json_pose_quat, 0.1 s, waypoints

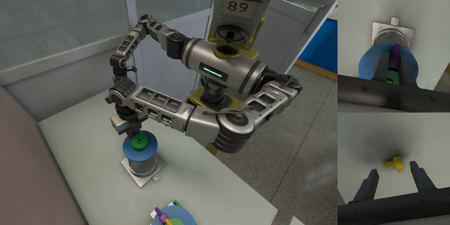R 227 -442 53, 0 0 -100, -6 100 0, 60. L 429 -107 187, 0 -1 -100, -99 16 0, 18. Base. Camera 599 187 684, -52 -41 -75, -65 76 4
{"right": {"position": [0.227, -0.442, 0.053], "rotation": [0.000, -0.029, 1.000, 0.002], "gripper": 0.060}, "left": {"position": [0.429, -0.107, 0.187], "rotation": [0.001, 0.648, -0.761, 0.003], "gripper": 0.018}, "base": [0.000, 0.000, 0.000]}

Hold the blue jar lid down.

{"right": {"position": [0.228, -0.442, 0.053], "rotation": [-0.001, -0.029, 1.000, 0.002]}, "left": {"position": [0.429, -0.106, 0.164], "rotation": [0.003, 0.648, -0.762, 0.000], "gripper": 0.000}}
